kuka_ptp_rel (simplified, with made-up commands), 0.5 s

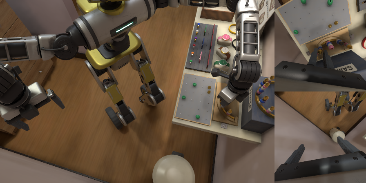R joints 36 115 -8 120 -56 104 -155, 252 -392 272, 0 0 -100, 0 100 0, 110. L joints 102 35 -109 82 -78 80 -132, 516 189 83, 0 0 -100, -5 100 0, 19. Torso joints 354. Base. Camera 627 -238 812, -43 20 -88, 56 82 -9

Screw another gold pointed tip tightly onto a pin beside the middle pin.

R: PTP_REL {A1 0.05, A2 -0.02, A3 -0.08, A4 0.02, A5 -0.03, A6 -0.02, A7 -0.01}
L: PTP_REL {A1 2.38, A2 -0.79, A3 -3.90, A4 -0.19, A5 2.82, A6 -2.09, A7 59.22}
